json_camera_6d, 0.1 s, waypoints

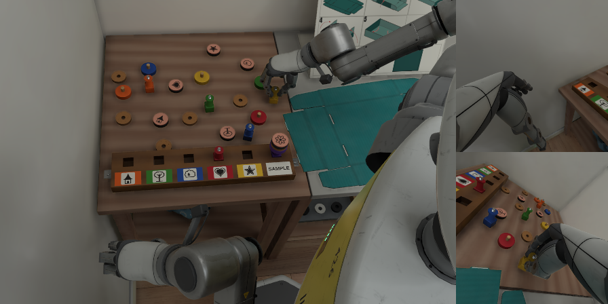R 137 -172 1164, -8 51 86, -98 -20 3, 8, tips 17 39 134, 26 63 135, 6 64 135, -11 43 66. L -164 191 796, -10 18 98, 99 1 10, 104, tips 9 10 133, 25 -112 135, 6 -113 135, -11 -113 131. Base. Camera 1718, 7 -51 -86
{"right": {"position": [0.137, -0.172, 1.164], "rotation": [-0.192, 0.837, -0.512, -0.978, -0.204, 0.034], "gripper": 0.008, "thumb": [0.017, 0.039, 0.134], "index": [0.026, 0.063, 0.135], "middle": [0.006, 0.064, 0.135], "ring": [-0.011, 0.043, 0.066]}, "left": {"position": [-0.164, 0.191, 0.796], "rotation": [-0.007, -0.984, 0.179, 0.995, 0.011, 0.100], "gripper": 0.104, "thumb": [0.009, 0.010, 0.133], "index": [0.025, -0.112, 0.135], "middle": [0.006, -0.113, 0.135], "ring": [-0.011, -0.113, 0.131]}, "base": [0.000, 0.000, 0.000]}

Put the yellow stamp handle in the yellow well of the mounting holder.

{"right": {"position": [0.133, -0.174, 1.132], "rotation": [-0.196, 0.835, -0.514, -0.978, -0.207, 0.037], "gripper": 0.000, "thumb": [0.018, 0.051, 0.130], "index": [0.024, 0.058, 0.133], "middle": [0.006, 0.057, 0.132], "ring": [-0.011, 0.045, 0.062]}, "left": {"position": [-0.164, 0.191, 0.796], "rotation": [-0.006, -0.984, 0.179, 0.995, 0.012, 0.100], "gripper": 0.104, "thumb": [0.009, 0.010, 0.133], "index": [0.025, -0.112, 0.135], "middle": [0.006, -0.113, 0.135], "ring": [-0.011, -0.113, 0.131]}, "base": [0.000, 0.000, 0.001]}
